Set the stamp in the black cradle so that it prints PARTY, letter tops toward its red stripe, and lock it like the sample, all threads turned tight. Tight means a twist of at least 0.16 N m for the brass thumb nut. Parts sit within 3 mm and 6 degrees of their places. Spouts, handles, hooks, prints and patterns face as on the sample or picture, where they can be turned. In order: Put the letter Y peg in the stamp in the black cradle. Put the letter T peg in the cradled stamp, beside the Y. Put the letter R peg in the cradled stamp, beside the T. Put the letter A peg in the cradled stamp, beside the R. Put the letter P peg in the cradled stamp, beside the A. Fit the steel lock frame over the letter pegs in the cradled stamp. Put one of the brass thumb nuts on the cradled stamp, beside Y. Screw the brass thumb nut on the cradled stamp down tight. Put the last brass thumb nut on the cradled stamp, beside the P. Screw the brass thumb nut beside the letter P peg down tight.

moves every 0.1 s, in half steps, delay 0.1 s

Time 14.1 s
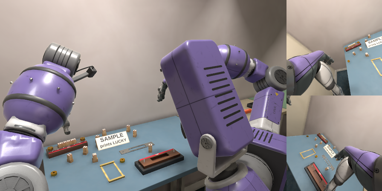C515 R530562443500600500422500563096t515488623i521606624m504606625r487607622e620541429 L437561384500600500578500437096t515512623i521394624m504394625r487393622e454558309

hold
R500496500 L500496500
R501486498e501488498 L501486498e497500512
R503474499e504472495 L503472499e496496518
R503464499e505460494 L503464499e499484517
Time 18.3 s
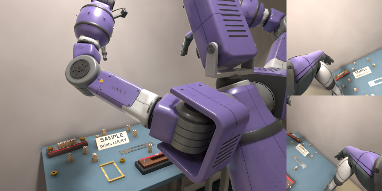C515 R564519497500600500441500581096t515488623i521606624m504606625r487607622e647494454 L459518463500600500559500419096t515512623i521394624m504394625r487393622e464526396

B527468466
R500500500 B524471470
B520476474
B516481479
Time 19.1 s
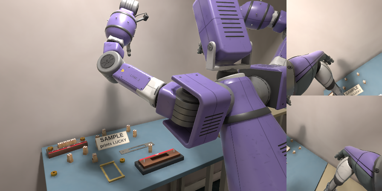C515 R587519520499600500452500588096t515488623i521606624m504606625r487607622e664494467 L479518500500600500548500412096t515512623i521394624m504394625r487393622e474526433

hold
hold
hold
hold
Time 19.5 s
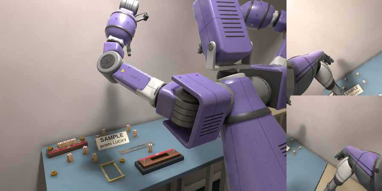C515 R587518519500600500452500588096t515488623i521606624m504606625r487607622e664494467 L478517499500600500548500412096t515512623i521394624m504394625r487393622e474526432

hold
hold
hold
hold
hold
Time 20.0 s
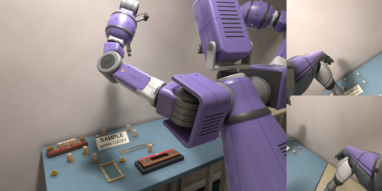C515 R587518519500600500452500588096t515488623i521606624m504606625r487607622e664494467 L478517499500600500548500412096t515512623i521394624m504394625r487393622e474526432

Li499500500m500504500
Li498500500m500524497r500516501
Li496500500m501551480r500543492
Li495500500m502555456r502562465
Lm502534456r503548448
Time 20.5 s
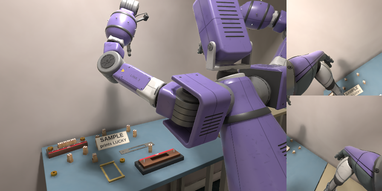C515 R587518519500600500452500588096t515488623i521606624m504606625r487607622e664494467 L478517499500600500548500412083t515512623i518395624m505433615r487425619e474526432

Lm501512473
hold
Lm500501495r500501493
Lt500499500i500502500r500500495
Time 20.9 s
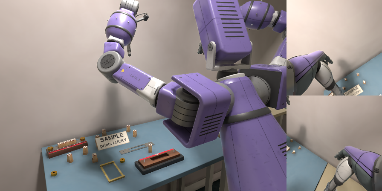C515 R587518519500600500452500588096t515488623i521606624m504606625r487607622e664494467 L478517499500600500548500412071t515512623i515396624m506456578r490460570e474526432

R502504501 L500506500t500493501i500507501
R504512502 L501512503500502500500t500488501i500512500e492504489
R506530505 L502530505500506500500t500485501i500508499e483512481
R511550510 L503552508500510500500t500487500e476518476
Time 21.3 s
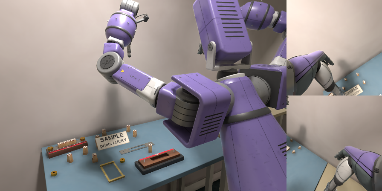C515 R587520519500600500452500588096t515488623i521606624m504606625r487607622e665495467 L479519500500600500547500412056t515503624i515408627m506456574r490460566e472527430

R515564516 L505570513500514500500t500487500i500506499e472526469
R520574518 L506580516500516500500t500487500i500511500e473532472
R520574518 L506578516501516498500t500489500i500513500
R520578518 L506580516501518498500t500491500m500500499
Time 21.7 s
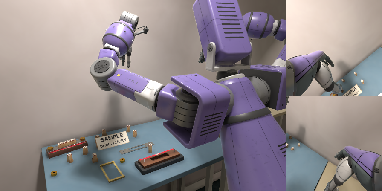C515 R591535523500600500452500588096t515488623i521606624m504606625r487607622e671504470 L480535503499600500538500407035t515487624i515418625m506456574r490460566e467534425

R522580519 L506582516500518500500t500502500i500501500m500501500
R522576519 L506578516500516500500t500499500i500502500
R523578517 L506580516500518500500t501487498i501516498m500500499r500499499
R521576516 L506578516500518500500t499500500i499500500m500499500r500499500
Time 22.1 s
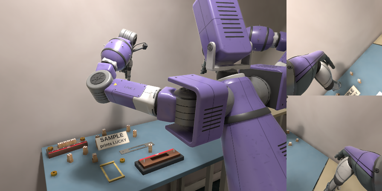C515 R596553527499600500452500588096t515488623i521606624m504606625r487607622e677516474 L481553506500600500525500403028t515483624i515424625m506457574r490460566e464546423

R520576518 L504580515500516500500t499501500i499498500
R520576518 L504578515501516498500t499506501m500500501r500500501
R520576518 L506578516501516498500
R521576516 L506578516500516500500
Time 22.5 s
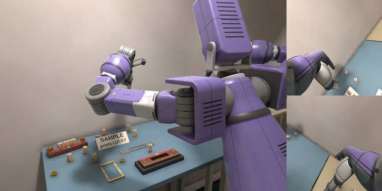C515 R600570531499600500452500588096t515488623i521606624m504606625r487607622e681529477 L482571510500600500512500401026t515482624i515425625m506456574r490459566e464556421

R523578517 L506582516500518500500
R522576519 L508582517500518500500
R518570517e501616507 L508580517500516500500
R516564514 L506578516500516500500
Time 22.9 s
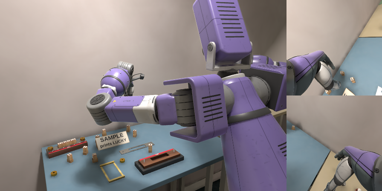C515 R605587535499600500452500587096t515488623i521606624m504606625r487607622e683552478 L484589513500600500498500400027t515482625i515425625m506456574r490460566e465565421

R514546509 L504580515500518500500
R505524503 L504582515500518500500
R502508501 L506578516500516500500
L508580517500516500500
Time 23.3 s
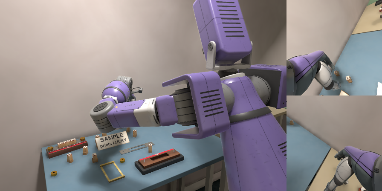C515 R607595537500600500452500588096t515488623i521606624m504606625r487607622e683561477 L485604517500600500487500401027t515482625i515425625m506456574r490460566e467571421

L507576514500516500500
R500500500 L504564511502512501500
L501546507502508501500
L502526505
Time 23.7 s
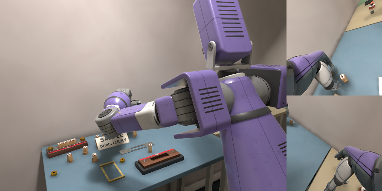C515 R607595537500600500452500588096t515488623i521606624m504606625r487607622e683561477 L486622520500600500475500403027t515482625i515425625m506456574r490460566e471579424

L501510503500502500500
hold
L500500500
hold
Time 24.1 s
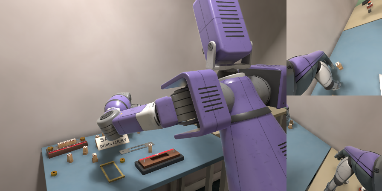C515 R607595537500600500452500588096t515488623i521606624m504606625r487607622e683561477 L486624520500600500473500404027t515482625i515425625m506456574r490460566e472579424

hold
L500494500
L500484500
L500470500
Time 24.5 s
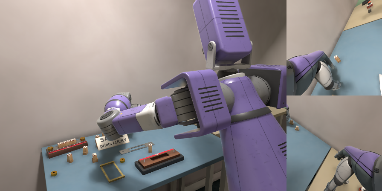C515 R607595537500600500452500588096t515488623i521606624m504606625r487607622e683561477 L486623520500600500473500404027t515482625i515425625m506456574r490460566e471579424

L501460503e491478505
L507474514e501482516
L514496531500502500500e516492532
L522518548500504500500
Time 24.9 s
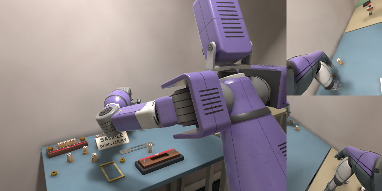C515 R607595536500600500452500588096t515488623i521606624m504606625r487607622e683561477 L487617523500600500473500404027t515482625i515425625m506456574r490460566e472575428

L525534556500506500500
L519534544
L512522526
L505510509
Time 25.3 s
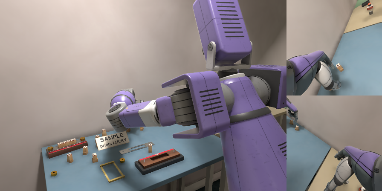C515 R607595537500600500452500588096t515488623i521606624m504606625r487607622e683561477 L492623533500600500470500405027t515482625i515425625m506456574r490460566e480577437

L501504503
hold
hold
L500490500
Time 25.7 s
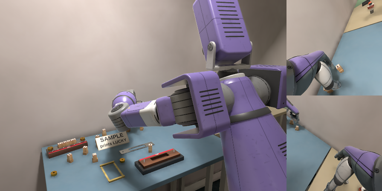C515 R607595537500600500452500588096t515488623i521606624m504606625r487607622e683561477 L492624534500600500470500405027t515482625i515425625m506456574r490460566e480577437

L500480500
L498466499
L495460496
L484470486
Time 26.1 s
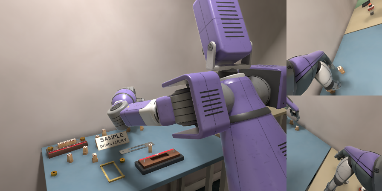C515 R607595537500600500452500588096t515488623i521606624m504606625r487607622e683561477 L492618533500600500470500405027t515482625i515425625m506456574r490460566e479574437

L467486471
L447496453500498500500
L430500438501496498500
L419502429501494498500e454498428
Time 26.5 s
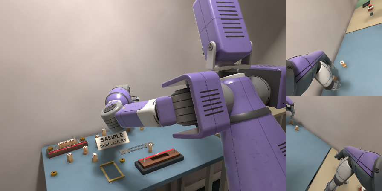C515 R607595537500600500452500588096t515488623i521606624m504606625r487607622e683561477 L481616524500600501472500404027t515482625i515425625m506456574r490460566e472575427

L416502425498494499500
L416500425498496499500
L418500426500496500500
L414500424500494500500
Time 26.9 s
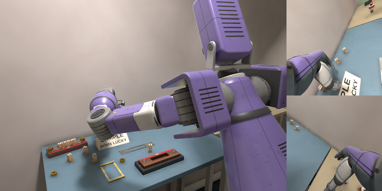C515 R607595537500600500452500588096t515488623i521606624m504606625r487607622e683561477 L462616507500600501476501403027t515482625i515425625m506456574r490460566e464574411

L416504425498494499500
L414510424498494499500
L417516428500496500500e488490446
L419522429500496500500e489490453
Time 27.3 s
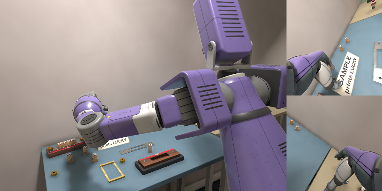C515 R607595537500600500452500588096t515488623i521606624m504606625r487607622e683561477 L443618490500600500480501402027t515482625i515425625m506456574r490460566e460572398

L417526428499494502500
L430526438
L441522448500496500500
L463514467
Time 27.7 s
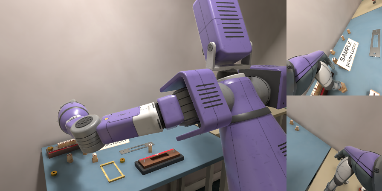C515 R607595537500600500452500588096t515488623i521606624m504606625r487607622e683561477 L428623476500600500483500401027t515482625i515425625m506456574r490460566e459572391

L481506484
L495504496
hold
L500500500
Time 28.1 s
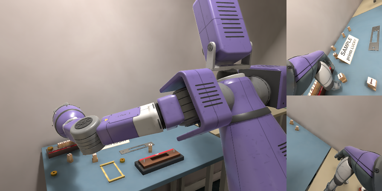C515 R607595537500600500452500588096t515488623i521606624m504606625r487607622e683561477 L425624474500600500483500401027t515482625i515425625m506456574r490460566e459572390

hold
L500500500
L504506500
L507512499t500496500i500502501
L507518499i500501500
L507522499t501492499i501506499m500500498r500500498
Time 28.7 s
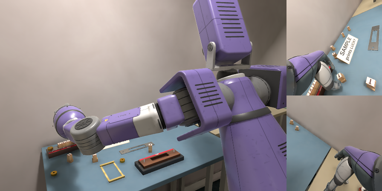C515 R607595537500600500452500588096t515488623i521606624m504606625r487607622e683561477 L426626474500600500484500401025t515480625i515425626m506456574r490460566e459573390

L504526500t500499500i500502500m500500501r500501500
L500526500t500496499i500505499m500500499r500500499
L500520500t500499500i500500501m500500501r500500501
L500514500t500496500i500504500
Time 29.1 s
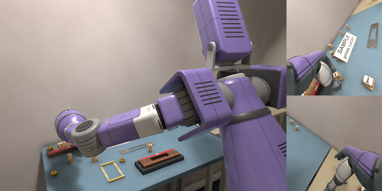C515 R607595537500600500452500588096t515488623i521606624m504606625r487607622e683561477 L427631474500600500483500401018t515476624i515429625m506457573r490460565e460575390

hold
L500502500t500497500i500505500
Lt500496500i500505500
Li500505500
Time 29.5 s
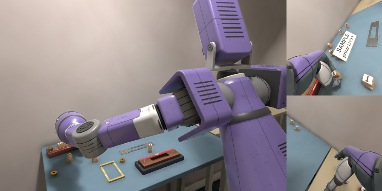C515 R607595537500600500452500588096t515488623i521606624m504606625r487607622e683561477 L427633474500600500483500401013t515472624i515433625m506457574r490460566e460576390

Lt500496500i500505500
Lt500497500i500505500
Lt499497500i500505500
Lt500496500i501506500
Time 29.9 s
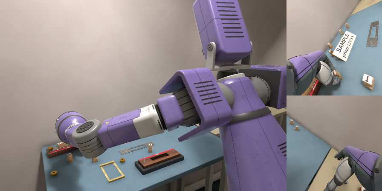C515 R607595537500600500452500588096t515488623i521606624m504606625r487607622e683561477 L427633474500600500483500401007t515469624i515438626m506457574r490460566e460576390

Lt500497499i500503499
Lt501493497i501507497m500500498r500500498
Lt502488496i502511496m500500497r500500497
hold
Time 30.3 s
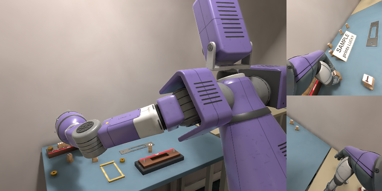C515 R607595537500600500452500588096t515488623i521606624m504606625r487607622e683561477 L427633474500600500483500401005t515468624i516440625m506456573r490460565e460576390

Lt501489497m500500497r500500497
Lm500500497r500500497
L500498500m500500497
L500492500m500500497r500500497
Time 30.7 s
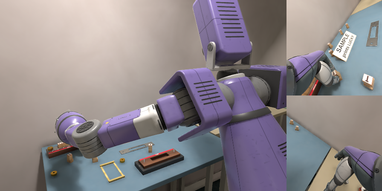C515 R607595537500600500452500588096t515488623i521606624m504606625r487607622e683561477 L427633474500600500483500401004t515467624i516440625m506456569r490460561e460576390

L500480500
L501454498m500500497r500499497
L504432497500502500500
L518426495500514500500m500500497r500499498
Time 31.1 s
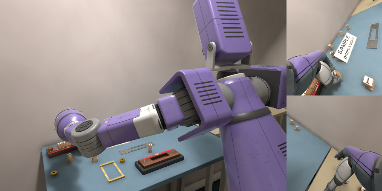C515 R607595537500600500452500588096t515488623i521606624m504606625r487607622e683561477 L427625474500600500483500401004t515467624i516440625m506456566r490459558e459572388

L538436489498532499500e494472490
L564458481500554500500
L587482475500572500500t502490497m500499498r500499499
L602498471499584497500
